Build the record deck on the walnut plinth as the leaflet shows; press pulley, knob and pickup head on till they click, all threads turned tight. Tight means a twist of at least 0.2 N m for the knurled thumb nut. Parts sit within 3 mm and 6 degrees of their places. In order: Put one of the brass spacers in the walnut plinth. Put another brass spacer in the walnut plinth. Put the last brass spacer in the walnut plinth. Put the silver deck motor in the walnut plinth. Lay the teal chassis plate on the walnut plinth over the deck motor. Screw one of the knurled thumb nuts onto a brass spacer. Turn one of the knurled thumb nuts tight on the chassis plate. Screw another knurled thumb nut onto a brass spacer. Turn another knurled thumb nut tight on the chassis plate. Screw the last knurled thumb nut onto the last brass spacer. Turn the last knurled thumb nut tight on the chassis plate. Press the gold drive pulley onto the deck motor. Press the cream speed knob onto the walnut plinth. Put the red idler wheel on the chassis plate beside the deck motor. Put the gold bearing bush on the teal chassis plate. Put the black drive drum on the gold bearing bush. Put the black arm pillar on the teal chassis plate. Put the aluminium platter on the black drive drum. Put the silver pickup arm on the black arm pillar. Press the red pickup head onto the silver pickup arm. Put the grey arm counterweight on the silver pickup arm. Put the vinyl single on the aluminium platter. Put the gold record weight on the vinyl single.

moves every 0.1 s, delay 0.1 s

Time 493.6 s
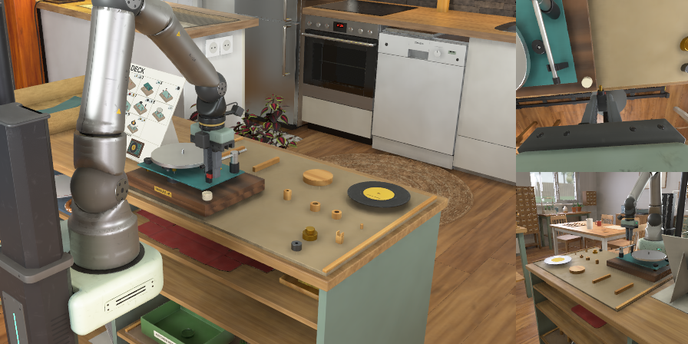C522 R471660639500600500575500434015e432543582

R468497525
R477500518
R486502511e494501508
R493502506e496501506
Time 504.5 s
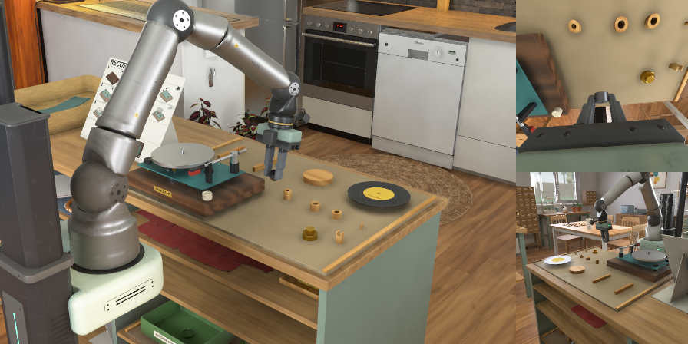C522 R512660643494600492575500434025e451554601

R486483551520500482500
R485485552519500483500
R485488553519500484500
R485493553518499485500
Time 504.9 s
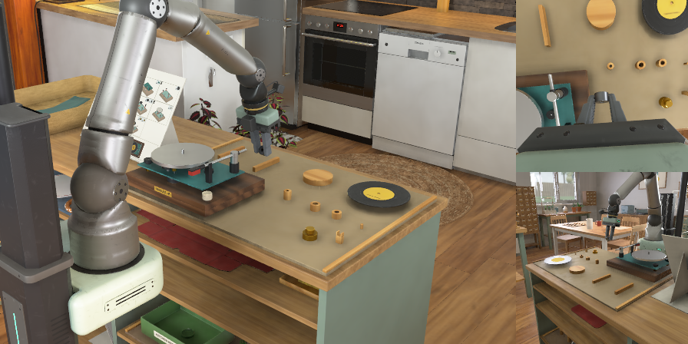C522 R507654664517597519575500434025e442550597

R485501551516499486500
R486514545514500487500
R488524536512500489500
R493527522508500493500
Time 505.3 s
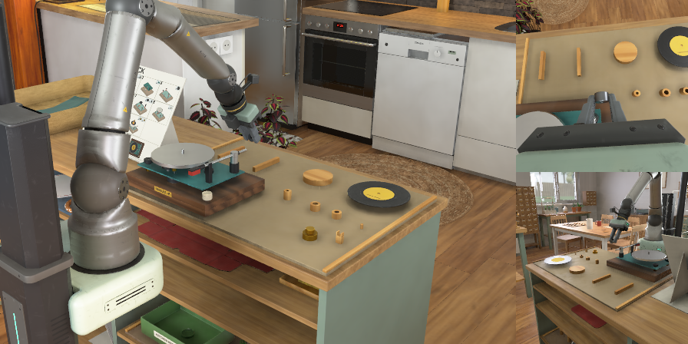C522 R499656688538581544575500434025e433553607

R498524509504500496500
R500516503
R500510501
R501505499
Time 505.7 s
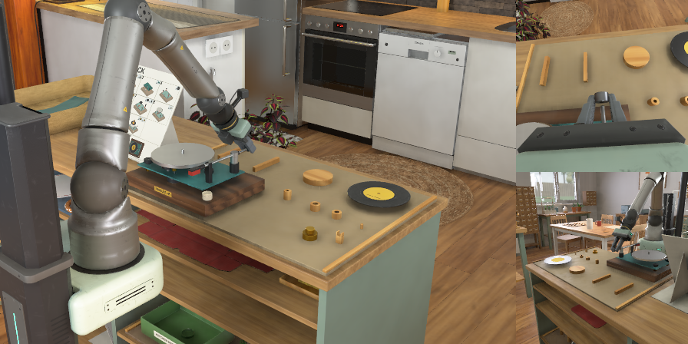C522 R498664692542577548575500434025e432557613

hold
hold
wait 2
R499500498
R497500496
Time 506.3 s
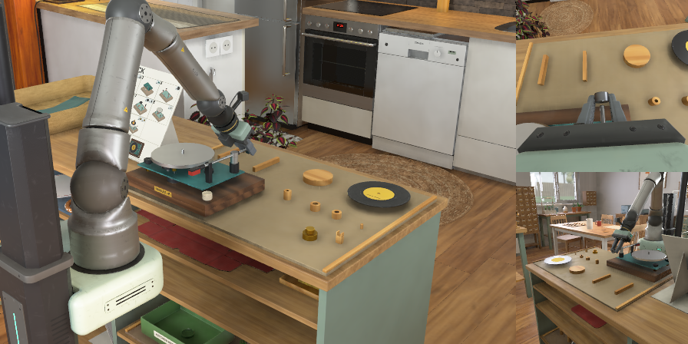C522 R498665692542577548575500434025e433557613

R496500496
R496500495
R494500492
R490501488
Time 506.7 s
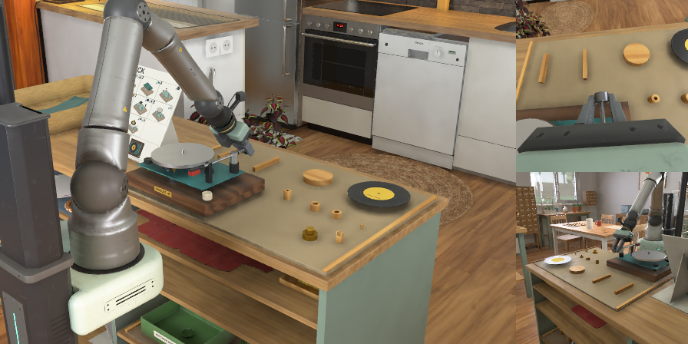C522 R496665690543576549575500434025e431555611

R488503486
R491500490
R494501494
R497501496
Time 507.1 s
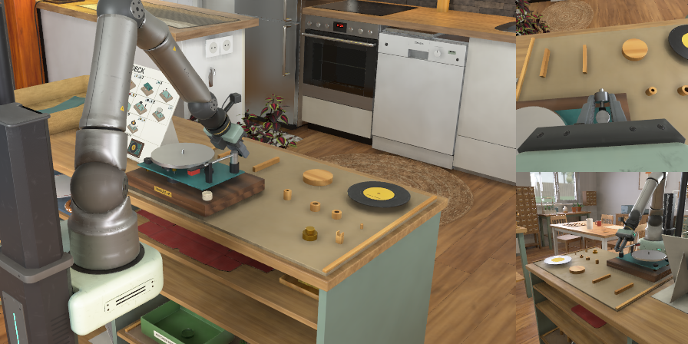C522 R492665685542577548575500434025e428554609

hold
hold
hold
R500501500500500500513
hold
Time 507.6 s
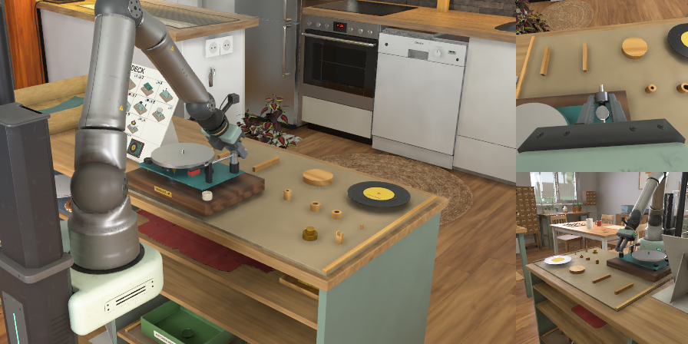C522 R492665685542576549575500434025e428554609

hold
hold
hold
hold
R500492500
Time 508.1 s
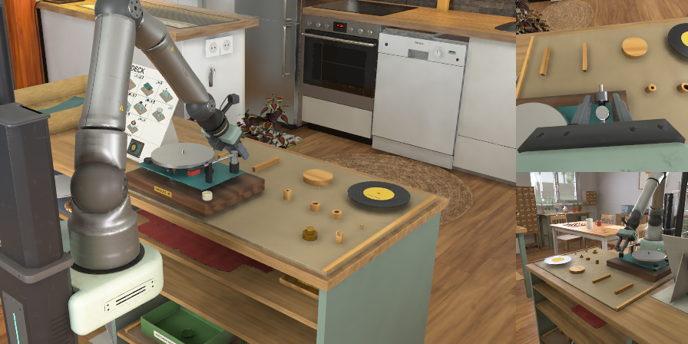C522 R492665685542577549575500434038e428554609

R501483500
R507475497499498497500
R515472494498494493500
R528479488497489486500
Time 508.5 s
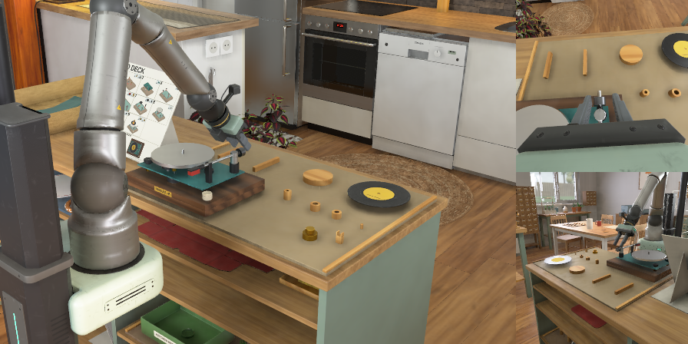C522 R495655684544575549578495438038e427550603

R542488483495484480500
R547496481493482478500
R548500480493483478540
R546504481494483479540
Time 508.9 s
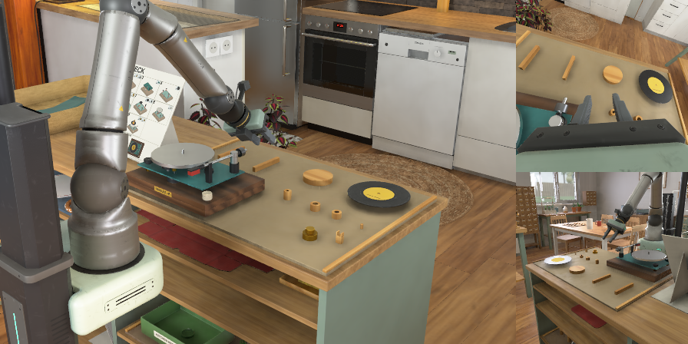C522 R512652676552565555585467458038e433550601

R546506481493483479540
R546507480493484479512
R545508481493485479500
R545510481494486479500
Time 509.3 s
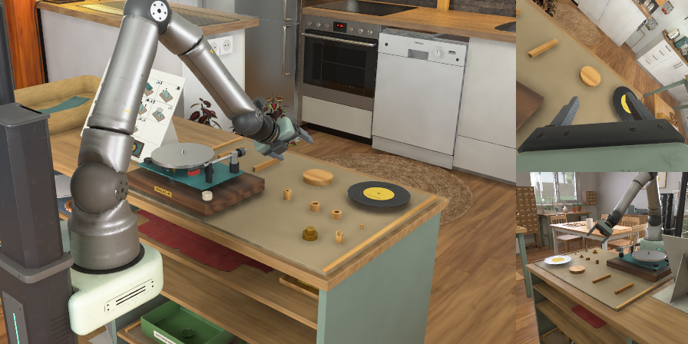C522 R535655667557553563574434488086e447556607

R544510481494486479500
R544511481494486480500
R544512481495487480500
R544513481495488479500
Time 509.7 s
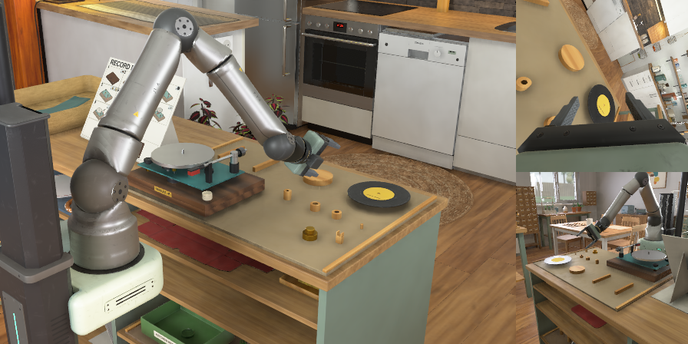C522 R555661658557540572550414509086e462569615

R542513482495489479500
R538514483496491482500
R532514486498493485500
R522510490499495489500e521527504
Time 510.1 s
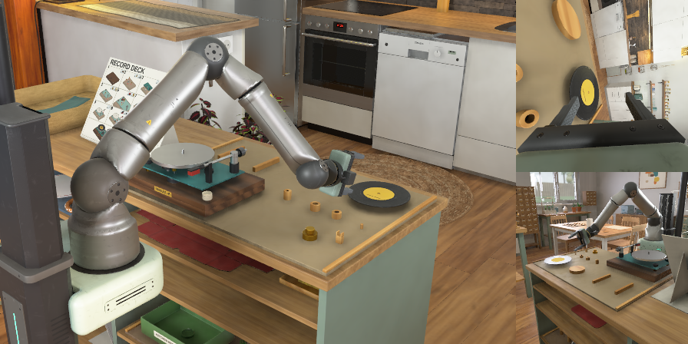C522 R571666652556530577525405519086e474581618

R513508494499497493500
R506505498
R503503498500500499500
hold
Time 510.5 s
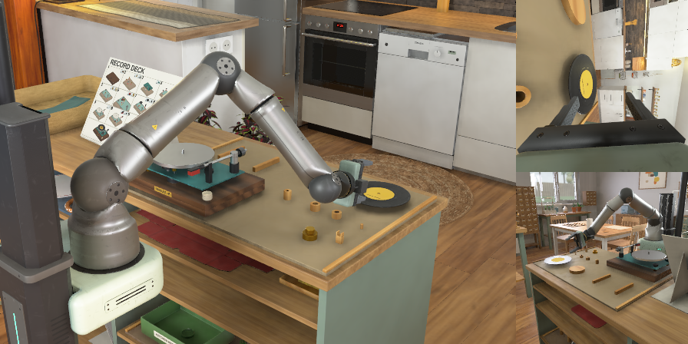C522 R576669650555526579515403521086e482590619

hold
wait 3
R500506501
R500513501
R500518501
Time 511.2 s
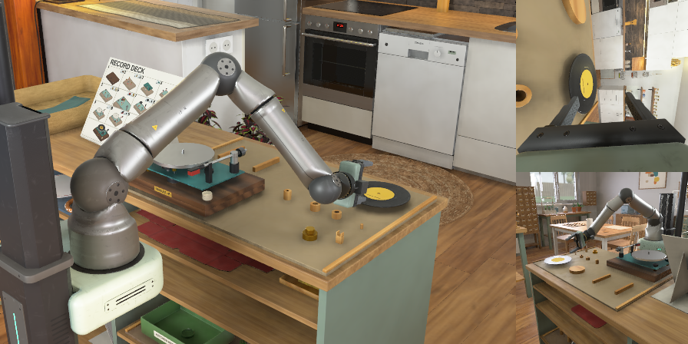C522 R576671650555526579515403521086e482592619

R501518502
R502514504
R504509506
R506504509
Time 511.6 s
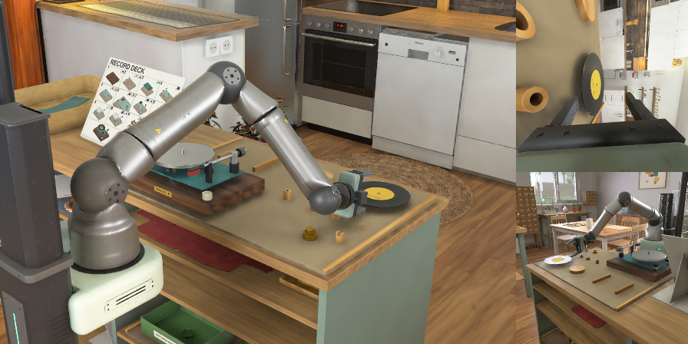C522 R577677651555526579515403521086e484596620

R508502511
R507500510
R506500508
R504500506
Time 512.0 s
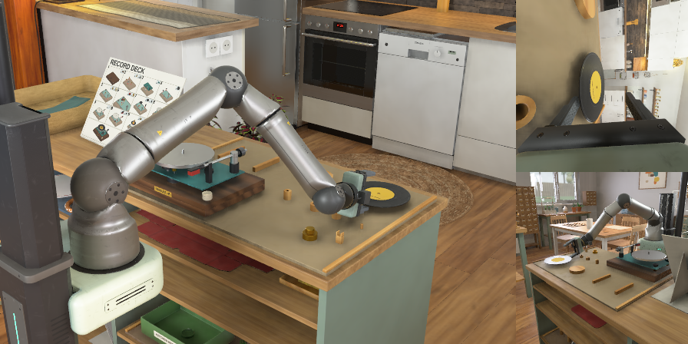C522 R580679655555526579515403521086e485599621

R502500503
R501500501
hold
hold
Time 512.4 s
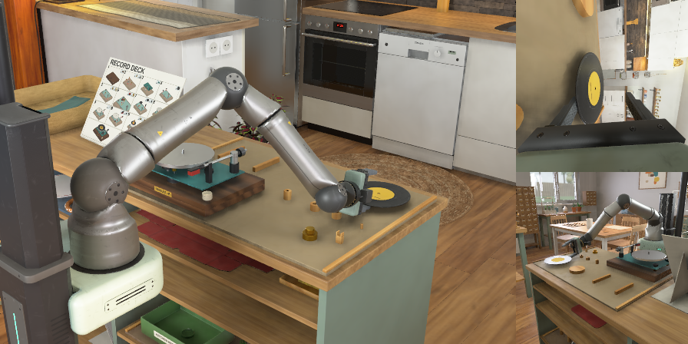C522 R581679657555526579515403521086e485599621

R500500500500500500487
hold
hold
hold
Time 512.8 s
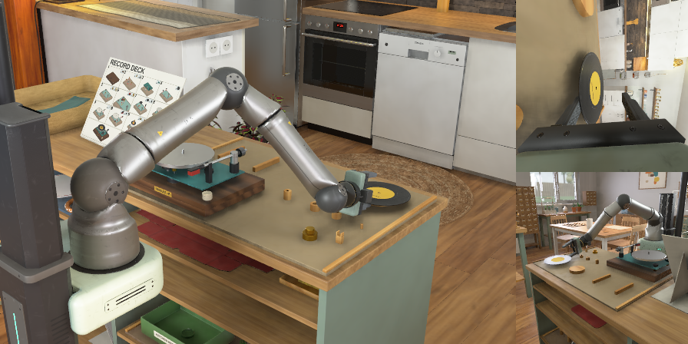C522 R581679657555526579515403521073e485599621

R500500500500500500485
hold
R500500500500500500486
hold
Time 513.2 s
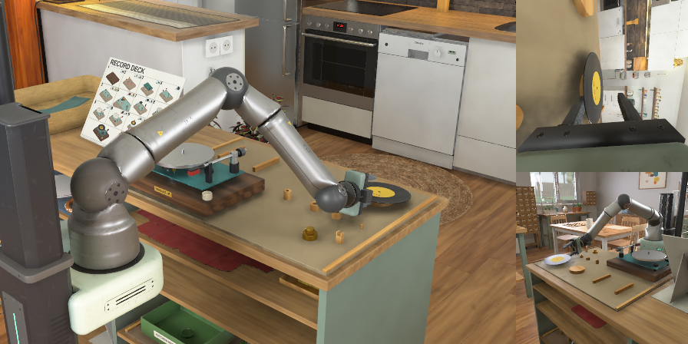C522 R581679657555526579515403521045e485599621

R500500500500500500485
hold
R500499500500500500488
hold
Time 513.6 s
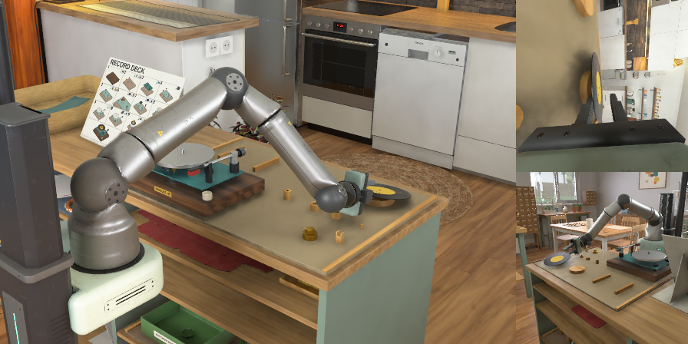C522 R581679657555526579515403521017e485599621

hold
R500500500500500500483
hold
hold
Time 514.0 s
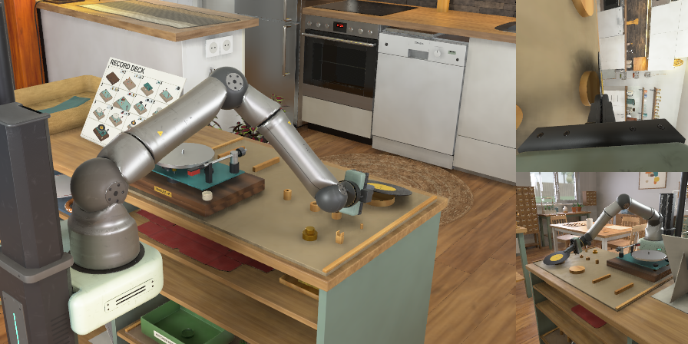C522 R581678657555526579515403521001e485599621

hold
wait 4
R500492500
R498484501
R488478506501501499500
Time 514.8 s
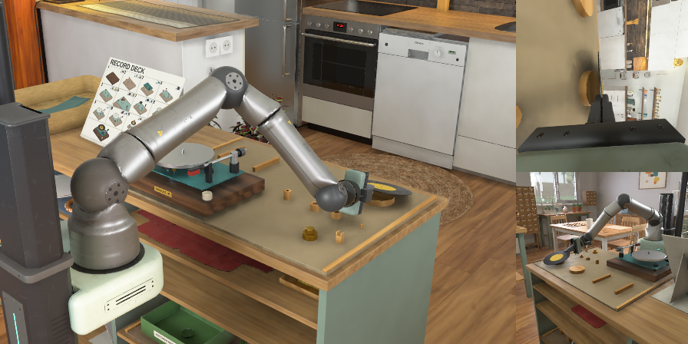C522 R581676657555526579515403521001e484596621

R477476512
R467474518502501498500
R462475520503503498500
R459478521503504498500e462476510
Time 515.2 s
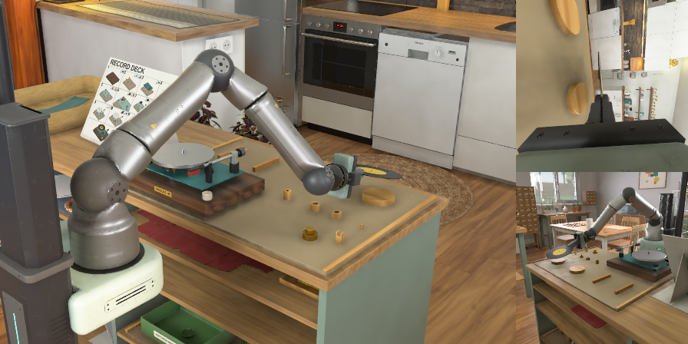C522 R569665663557523579514403519001e472584623

R457479520504504497500
R456481519504504496500
R456482518504504497500
R455483517504504497500
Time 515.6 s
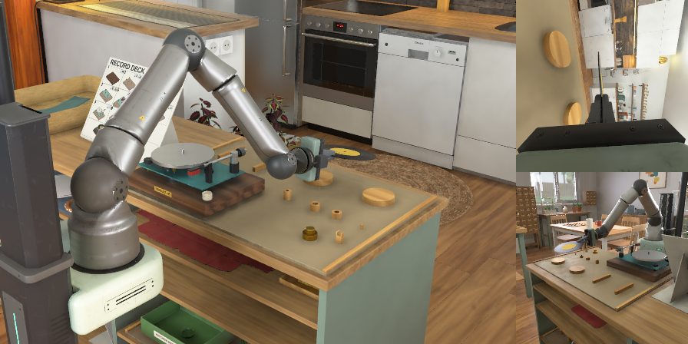C522 R550656671563516576510401512001e454575626

R454484516503504497500
R453485515503505497500
R453486513503505497500
R453488512503505497500
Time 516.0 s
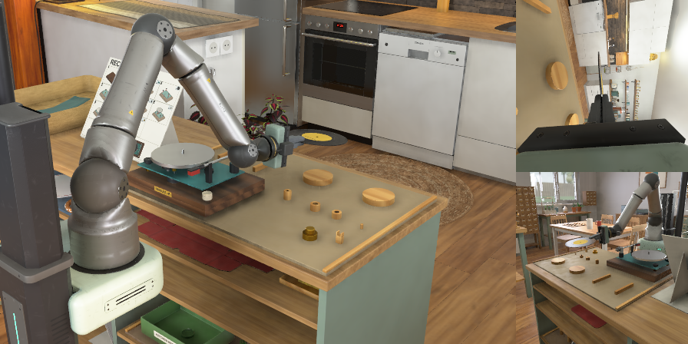C522 R531650677568510572507401507001e441569626

R452488511503505498500
R451489510502505498500
R451491509502505498500
R451492508501505498500
